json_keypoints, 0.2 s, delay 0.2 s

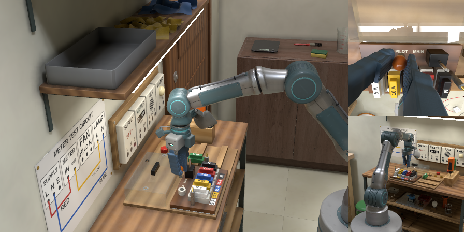R 639 -120 103, 0 0 -100, -60 -80 0, 20. Base. Camera 740 1211 984, -5 -89 -45, -100 8 -4
{"arm": {"points": [639.1, -119.4, 222.8, 650.9, -103.7, 102.7, 626.7, -136.0, 102.9]}, "base": [0.0, 0.0, 0.000]}

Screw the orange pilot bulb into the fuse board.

{"arm": {"points": [639.1, -87.0, 207.8, 646.8, -71.1, 87.8, 632.3, -103.6, 87.8]}}
